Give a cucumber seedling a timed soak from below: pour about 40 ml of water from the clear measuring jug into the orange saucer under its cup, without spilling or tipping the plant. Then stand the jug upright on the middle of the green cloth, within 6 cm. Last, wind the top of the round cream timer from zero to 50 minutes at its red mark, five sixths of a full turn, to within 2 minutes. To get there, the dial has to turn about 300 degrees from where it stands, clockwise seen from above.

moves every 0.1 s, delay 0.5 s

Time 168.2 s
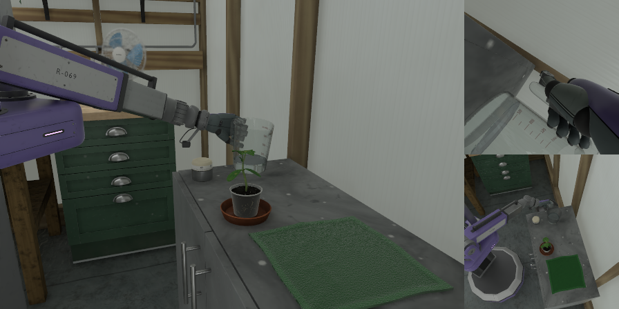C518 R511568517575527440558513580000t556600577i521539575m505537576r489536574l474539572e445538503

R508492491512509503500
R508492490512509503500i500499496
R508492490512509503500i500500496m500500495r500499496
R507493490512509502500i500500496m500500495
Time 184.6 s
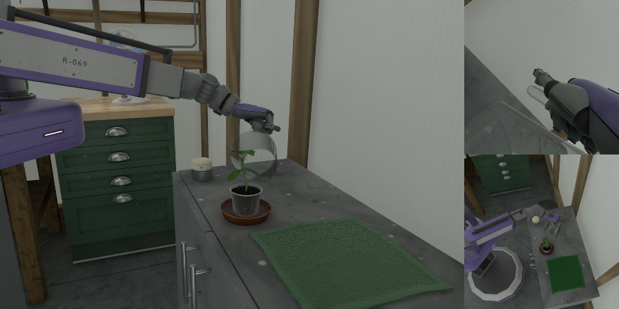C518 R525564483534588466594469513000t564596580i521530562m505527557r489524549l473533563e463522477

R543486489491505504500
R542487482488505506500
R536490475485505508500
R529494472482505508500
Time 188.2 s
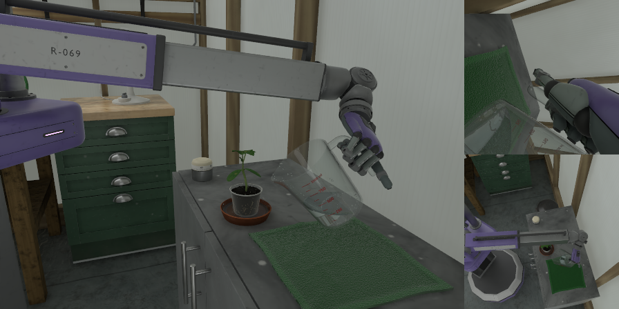C518 R552562409445581479531496405000t564596579i521530562m505527557r489525549l474533563e544516437

R495500492509522495500
R495500493509522496500
R494501493509522497500
R494502494509521497500
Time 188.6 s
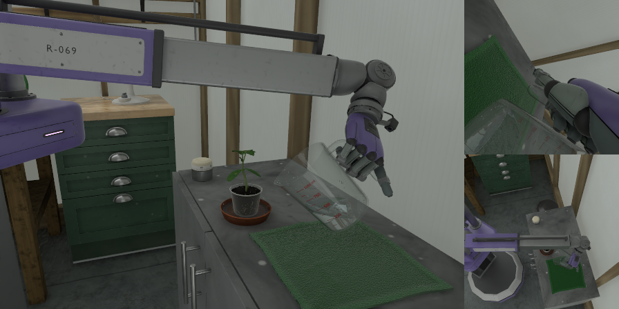C518 R551563406451587503504505400000t564596579i521530562m505527557r489525549l474533563e547513426

R494503494509521497500l500500498
R494503495510522497500
R493503496510522498500
R493503497510522499500
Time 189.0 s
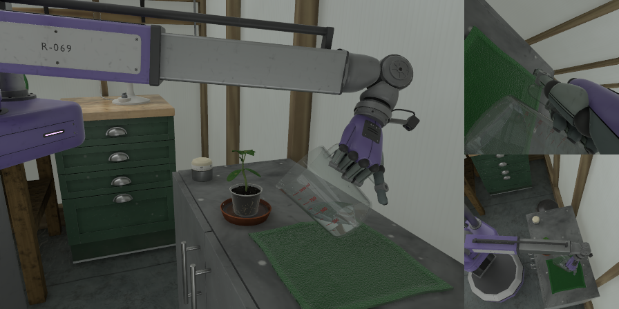C518 R550564404460588525476516404000t565596579i521531562m505527557r489525549l473533563e548511415

R493503498510521500500l499500498
R493503498511521501500
R492502499511521502500
R492502499512521504500
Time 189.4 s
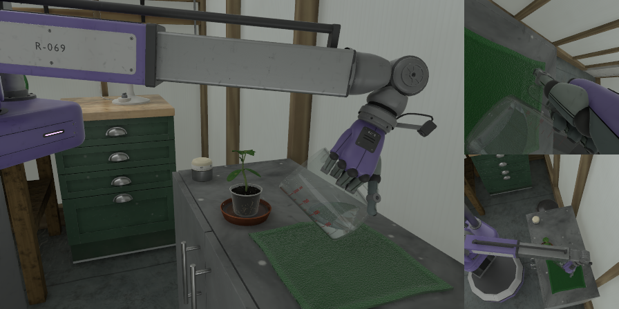C518 R549565403474586544452528417000t565596579i521531562m505527557r489525549l474533563e546511403

R492501499512520504500
R492501499512520504500
R492500499512520504500
R492501500512520505500
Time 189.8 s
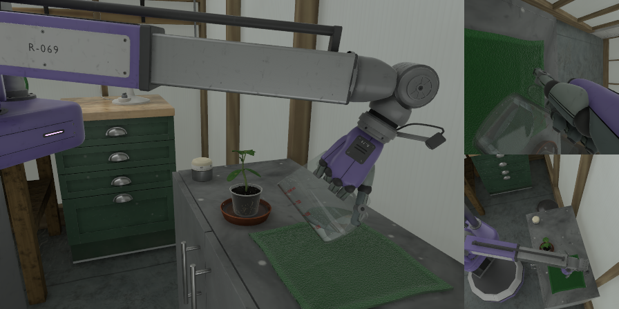C518 R547567403489579560431538438000t565596579i521531563m505527557r489525549l473532562e543513392

R493500499513519505500
R493500500513519505500
R493498499513519505500
R493498499513519506500
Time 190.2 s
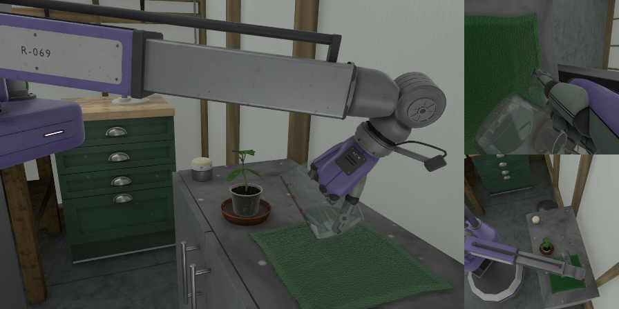C518 R545568404503569573416541465000t565596579i521531563m505527557r489525549l473532562e539517381

R493497498514518506500
R494496498514518506500
R494496497515518506500
R494495497515518506500
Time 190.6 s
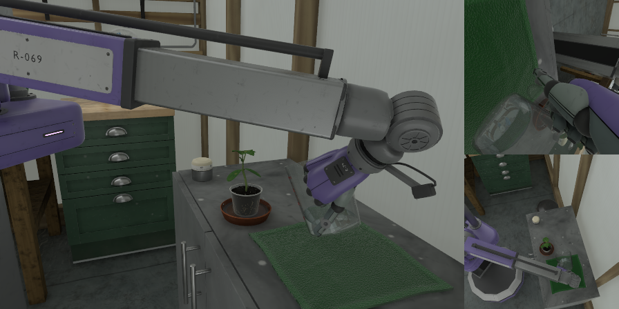C518 R543568404518557580408538494000t565596579i521531563m505527557r489525549l473532562e533523372

R494494495515518506500
R494494495514517506500
R494493493514517506500
R493493493514517505500l499500498
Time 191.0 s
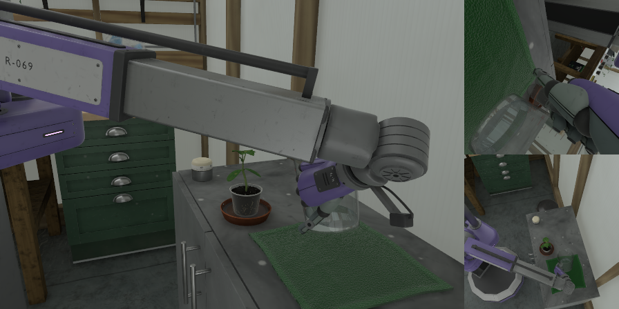C518 R542567404534545582407529522000t565596579i521531562m505527557r489525549l474532562e525529364

R491495492512518503500
R489498494508517499500
R488506500499510494500
R489512505492502490500
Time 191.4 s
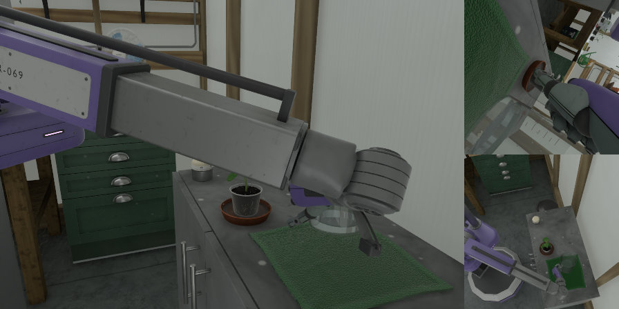C518 R541565403550534580413515548000t565596579i521531562m505527557r489524549l474532562e515535357

R491519508493497492500
R492521506499497496500
R495520503504498500500
R497516500504500502500
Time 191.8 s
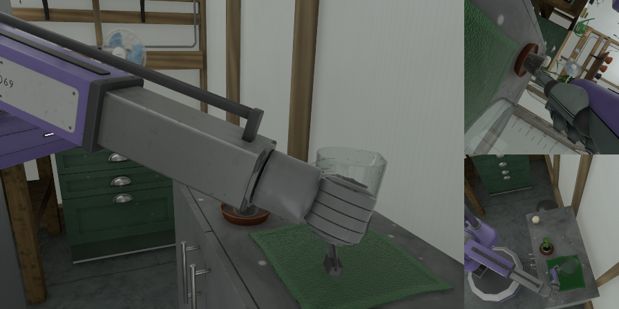C518 R538564400566525571426505567000t565596579i521530562m505527557r489524549l474532562e503539355

R499512499502500501500
R499508499
R499504500499500499500
R498500500499500499500
